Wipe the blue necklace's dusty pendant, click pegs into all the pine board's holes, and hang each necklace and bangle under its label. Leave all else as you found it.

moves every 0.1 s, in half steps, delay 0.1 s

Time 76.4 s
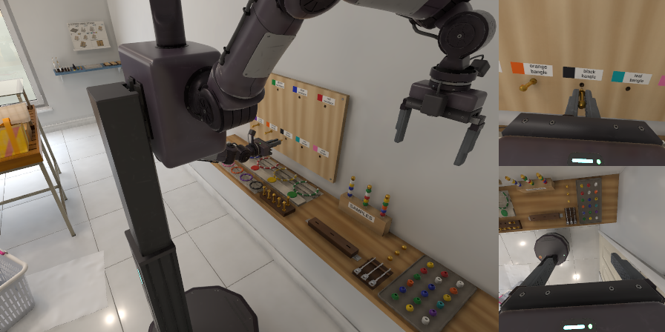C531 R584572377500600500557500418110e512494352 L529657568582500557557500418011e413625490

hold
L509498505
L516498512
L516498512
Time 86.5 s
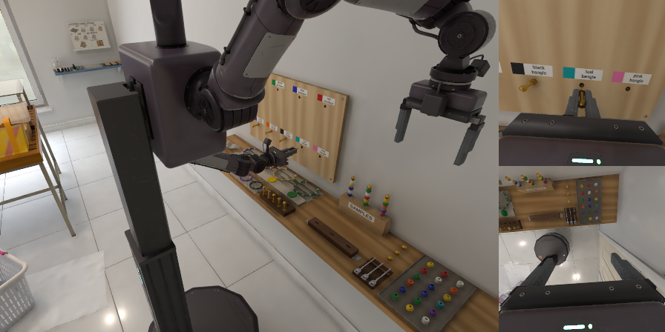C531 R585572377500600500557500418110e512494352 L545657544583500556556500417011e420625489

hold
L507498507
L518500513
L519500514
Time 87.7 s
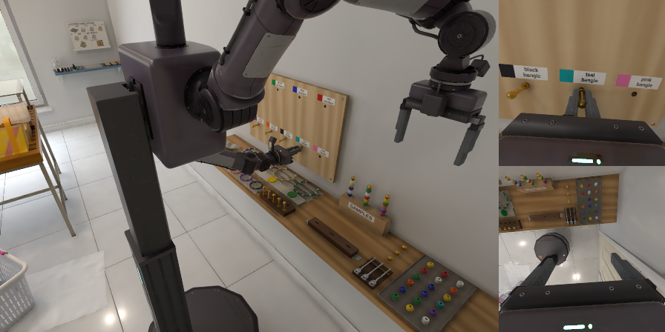C531 R584572377500600500557500418110e512494352 L551657548582500557557500418011e426624491

L506498506
L514498511
L521498515
L525498520
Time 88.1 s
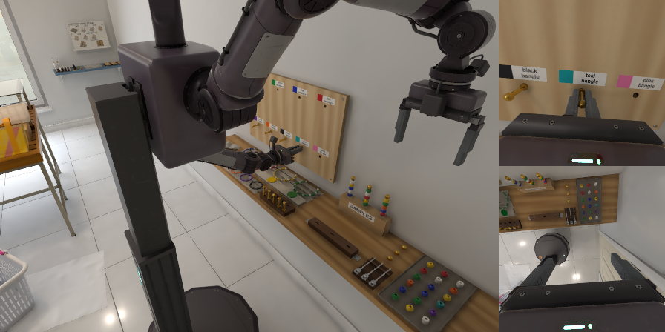C531 R584572377500600500557500418110e512494352 L553658549582500557557500418011e428624492

L527496521
L526494523
hold
L519494519
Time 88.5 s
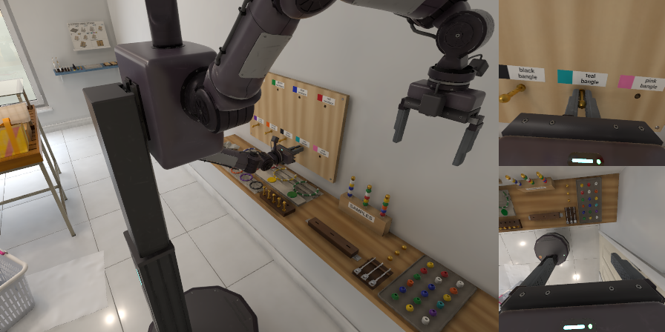C531 R583571376500600500557500418110e513494352 L554658549583501556556500417011e431624493

L508494510
L497494501
L496494500
L496494500
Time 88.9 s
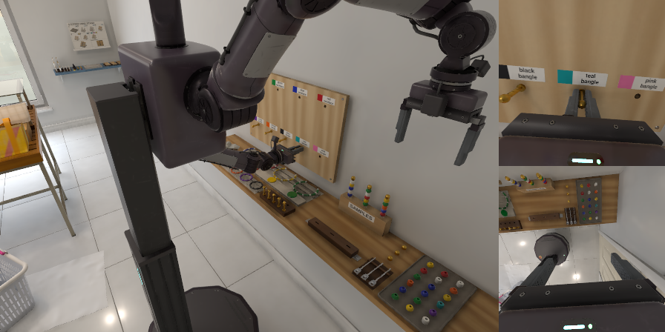C531 R585572378500600500557500418110e513494352 L554658549583501556556500417011e430624492

hold
hold
L496496500501498498513
hold
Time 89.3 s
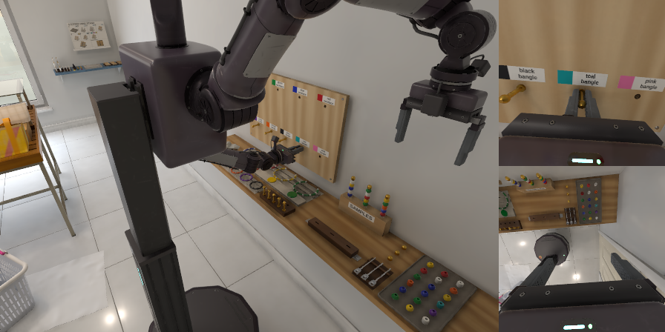C531 R585572377500600500557500418110e512494352 L554658549583501556556500417011e429624492

L496498500501500498500
hold
L492500497
L473500483
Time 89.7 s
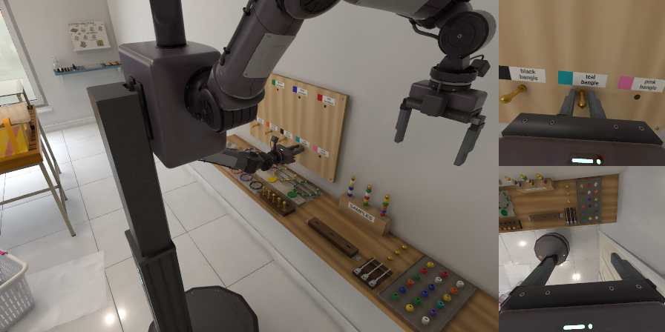C531 R584572377500600500557500418110e512494352 L553657549582500557557500418024e429624492

L450502467498500503497
L432508451485500512500
L424516441475502522500e411498476
L437524447468502532500
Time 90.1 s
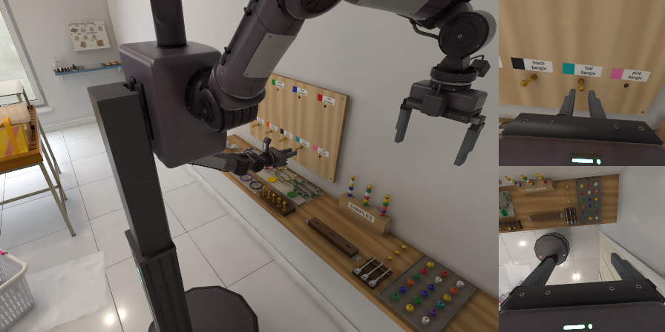C531 R585572377500600500557500418110e512494352 L542659541582510556557498418024e418625488

L455528458464504539500
L465528465464504539500
L465528465466504540500
L462528462468506541500
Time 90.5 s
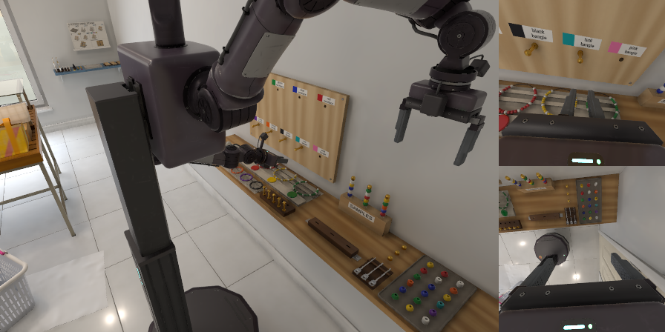C531 R584572377500600500557500418110e513494352 L532665531575547547556492417021e405624484

L460524461470506540500
L456524461472506541500
L456522461474506543500
L459522463474504545500
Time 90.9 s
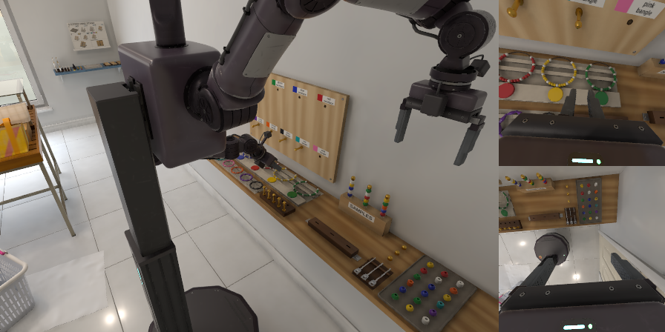C531 R584572377500600500557500418110e512494352 L523671522557577530555491417021e404623483

L461520464474502545500
L462516467477502545500
L464514471480500544500
L466512475481500542500
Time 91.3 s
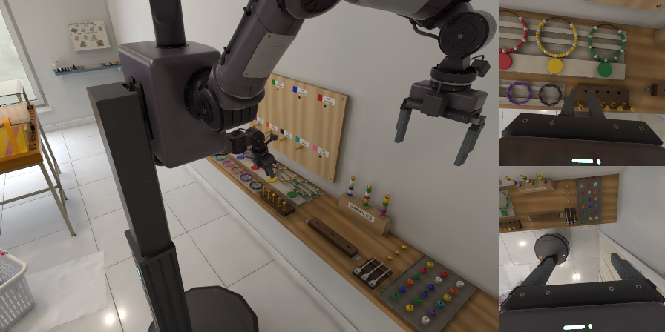C531 R585572377500600500557500418110e513494352 L515675514528595513556495417021e411624484

L469512478484500537500
L475518480487498529500
L481526486490498520500
L488526493494500510500
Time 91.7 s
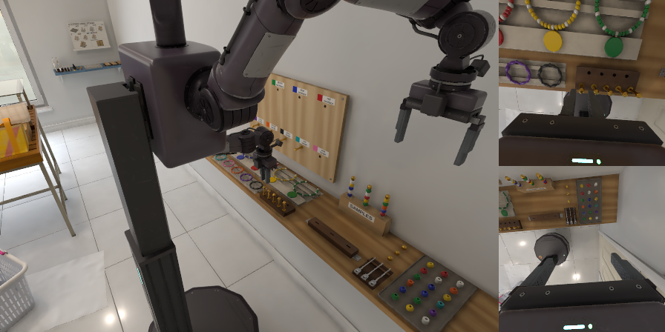C531 R584572377500600500557500418110e512494352 L509679509503600502557500418021e419625487

L495520497
L498510499
L497504501
hold
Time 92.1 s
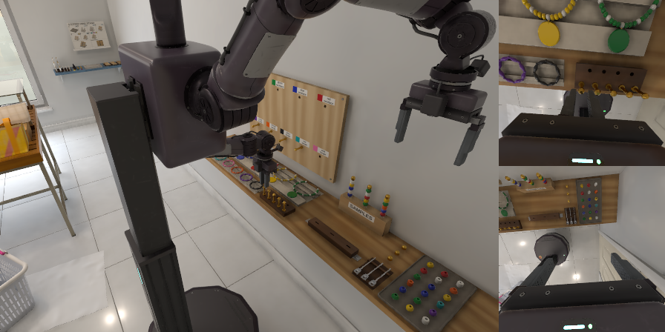C531 R584572377500600500557500418110e512494352 L509682509500600500557500418021e421625486

hold
L497522501
L497546501
L497552501
L497544501
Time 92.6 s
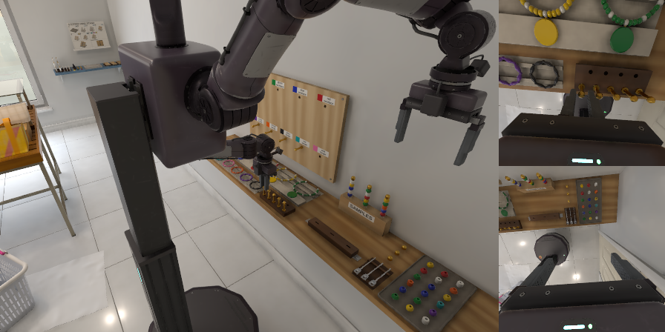C531 R584572377500600500557500418110e512494352 L509688509500600500557500418021e422625485

L497526501
hold
hold
L497498501500500500479
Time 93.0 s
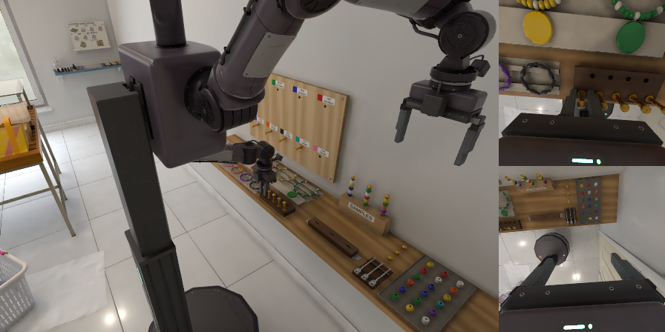C531 R584572377500600500557500418110e512494352 L509694509500600500557500418021e423625484

hold
hold
hold
hold
hold
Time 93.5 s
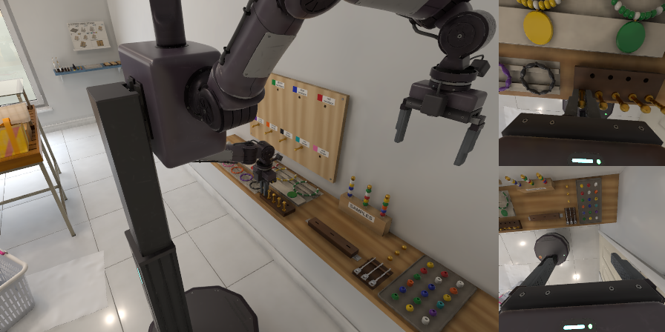C531 R584572377500600500557500418110e512494352 L509694509500600500557500418012e423625484

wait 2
L497474501
L501446503501500494500
L513426506509498477500
L526418507515494460500
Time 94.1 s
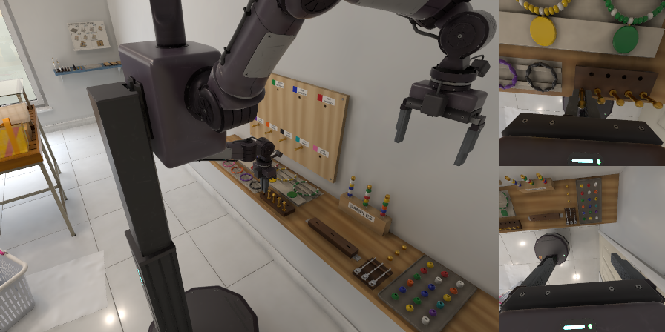C531 R585572377500600500557500418110e512494352 L509688509502600501557500418011e421625485

L541436509519494453500
L556458511523494451500
L564472514526494450500
L566478515525494452500
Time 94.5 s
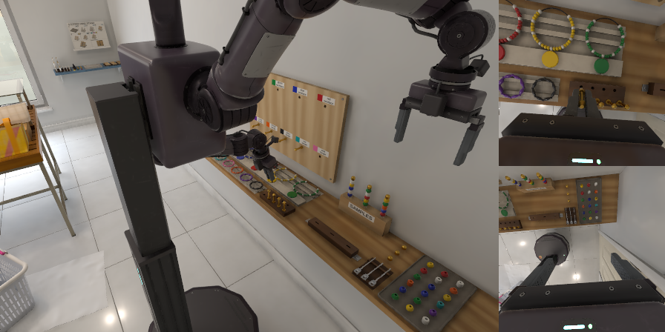C531 R584572377500600500557500418110e512494352 L518674511534593516559492420011e411624485

L563480513526496455500
L562476510527496456500
L559474511531496458500
L556474511532496459500
